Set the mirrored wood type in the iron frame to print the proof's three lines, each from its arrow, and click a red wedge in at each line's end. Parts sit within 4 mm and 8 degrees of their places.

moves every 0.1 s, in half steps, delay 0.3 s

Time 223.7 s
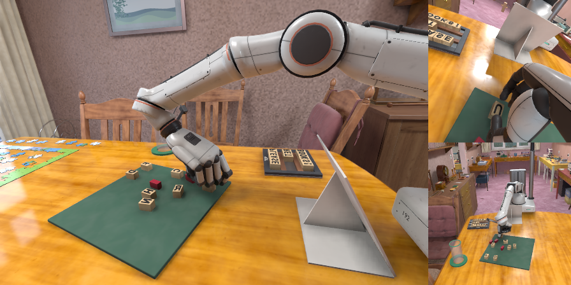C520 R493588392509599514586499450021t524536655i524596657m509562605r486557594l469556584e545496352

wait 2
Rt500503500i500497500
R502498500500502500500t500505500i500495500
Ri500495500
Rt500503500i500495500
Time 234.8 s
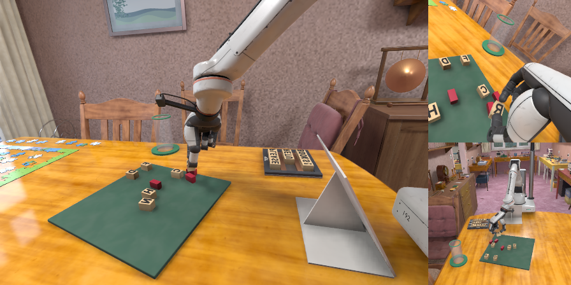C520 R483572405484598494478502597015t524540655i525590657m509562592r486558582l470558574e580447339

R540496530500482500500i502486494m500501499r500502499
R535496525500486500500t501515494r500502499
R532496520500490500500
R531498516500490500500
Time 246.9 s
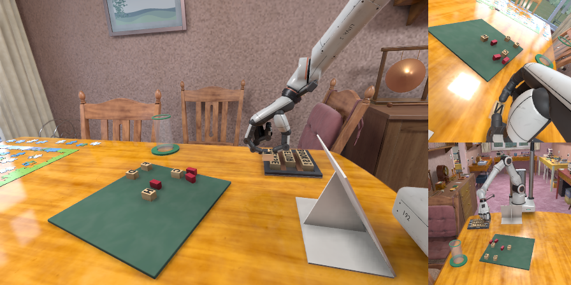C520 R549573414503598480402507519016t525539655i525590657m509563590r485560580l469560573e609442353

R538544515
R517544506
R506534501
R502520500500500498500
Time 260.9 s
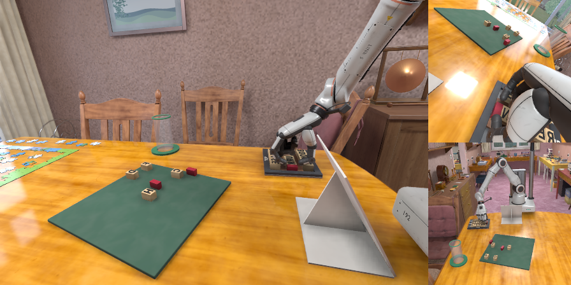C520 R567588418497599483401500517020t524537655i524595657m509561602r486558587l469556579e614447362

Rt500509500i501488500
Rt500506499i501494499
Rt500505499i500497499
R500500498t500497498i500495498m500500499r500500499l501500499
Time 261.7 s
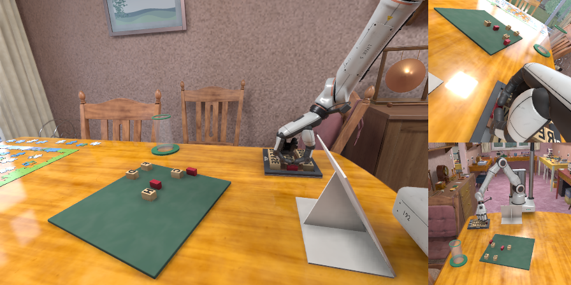C520 R567589418498599483401500517001t525549654i526579656m509562604r486557593l470556585e614447363

R501536496t501509498i501493498r500500496
R501538494500498498500t500505500m500500495r500500496l501501496
R499538494i500499501m500500495r500500496l501501496
Rt499503502r500501496
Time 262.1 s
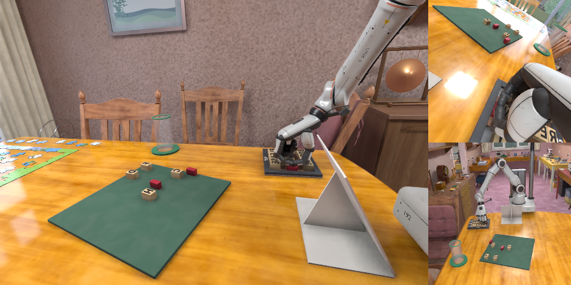C520 R567590418497599484401500517000t526556649i528573651m509561601r486557590l470556581e613448365

Ri499500502m500500496r500501496l500501497
Rm500500496r500501496l500501497
R499534494
R499518494t499501503i499502503m500500501r500500501l501499501
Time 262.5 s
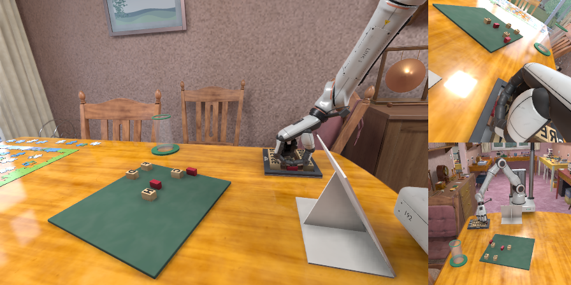C520 R567591418497599484401500517000t526556649i528573650m510561595r486558585l470557576e613448365

R499502494t498496505i498508505m500500503r500499503l501498506
R499490494t499492505i498511505m499500510r500499508l500499505
R501482496t499491505i498511505r500500507l500499503
R500484498t500492503i499508503m499501506l500500502
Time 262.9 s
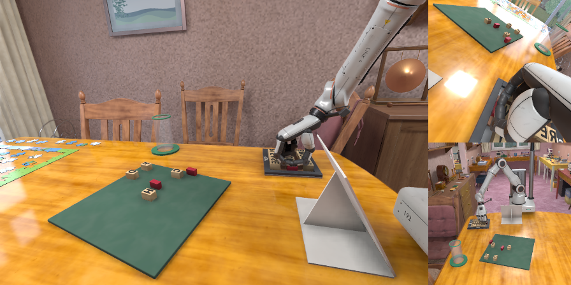C520 R567590418498599484401501517000t525556650i527576652m510561595r486557585l470556577e613448364

Rt500498501i500502501m500500503r500500503l500500502
Rm500501503l500500503
hold
Rt500498499i500501499r499501501l501500502
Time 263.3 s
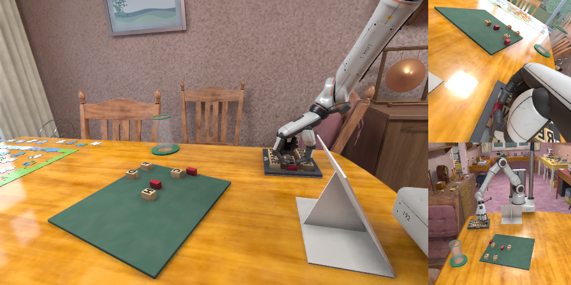C520 R567588418498599484401501516006t525547655i525587657m509561604r486557592l469556582e613447362

Rt500492499i499507499
Rt499490500i498509499
R500504498t499493500
R500508498i499503500
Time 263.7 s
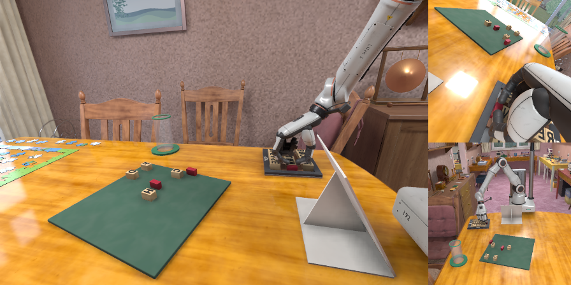C520 R567588418498599484401501516009t525545654i525589656m509562606r486557594l470556584e614447362

R500510498
R500508500
hold
hold
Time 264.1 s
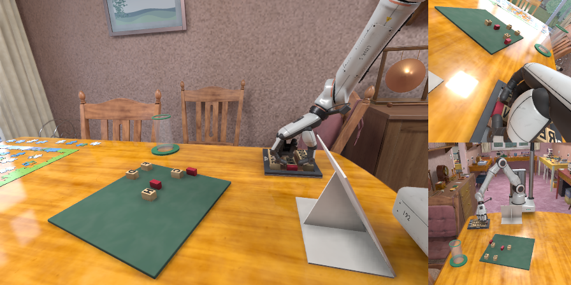C520 R567589418498599483401501516020t524537654i524596656m509562606r486557594l470556584e613447363

hold
Rt501507500i501496500
R500500498500502500500
Ri500495500
Rt500497500i500496500
Rt500500499i500497499m500500499r500500499
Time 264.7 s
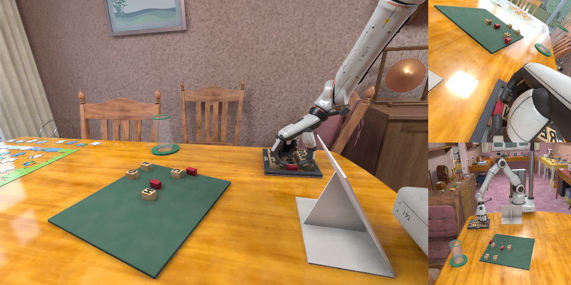C520 R567590418498599484401501516016t524541654i524594656m509562606r486557594l470556584e613448364

R500500498500498500500t501506497i502492497m500500496r500500496l500500497
R500496498t501513495i502487494m500499495l501500496
R500494498t501514494i502486493m500500495r500500496l501501496
Rt501516494i502484493m500500495r500500496l501501496
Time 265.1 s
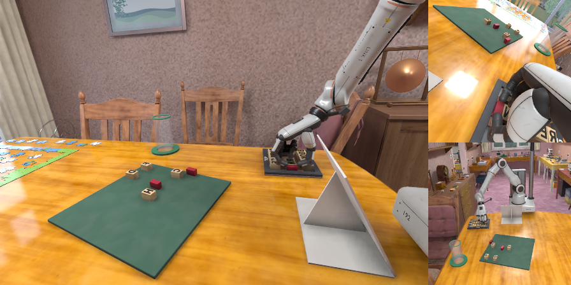C520 R567590418498599483401501517014t524541654i524592656m509562605r486557594l470556584e613448364

R500494498i503484493m500500496r500501496
Rm500500496r500501496l500501497
Rm500500496r500501496l500501497
Rm500500496r500501496l500501497
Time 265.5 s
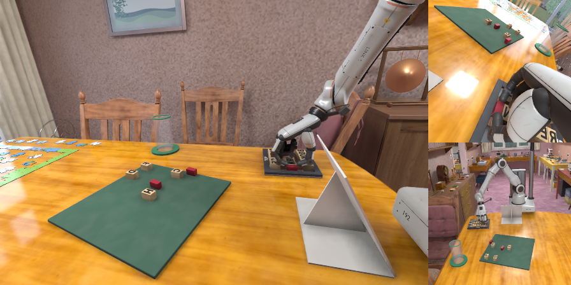C520 R567590418498599483401501516014t524542655i524592657m509562598r486557588l470557579e613448364

R500492498m500500496r500501496l500501497
R500490498m500501496r500501497l500501497
hold
Rm500502498r499502498
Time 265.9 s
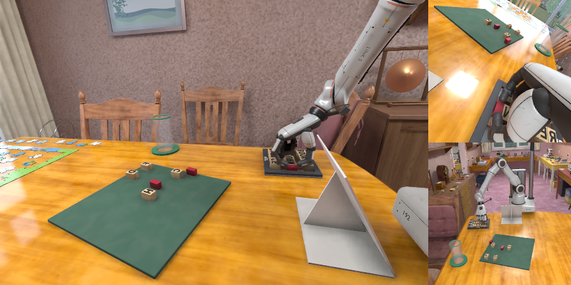C520 R567589418498599483401501516014t524542655i524592657m509562593r486558583l469558575e613448363

hold
Rt502514493i503485492r499502499
R500498498
Rt501514494
hold
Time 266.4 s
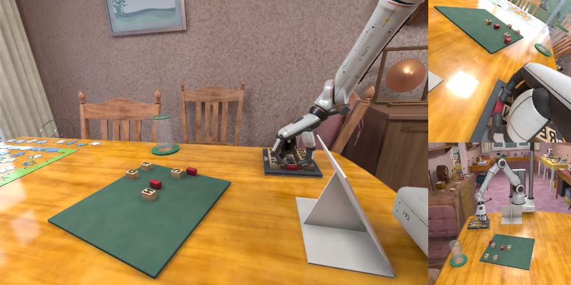C520 R567589418498599483401501517015t525542655i525591657m509564589r485561580l469559572e613448363

hold
R501494496t501512495i502488494
R501490496500502500500t501505498i501495498
Rt500499500i500501500
R500490498
R500494498500498500500t500498500i500502500
R500496498t499495500i499505500m500498507r500498506l500500503
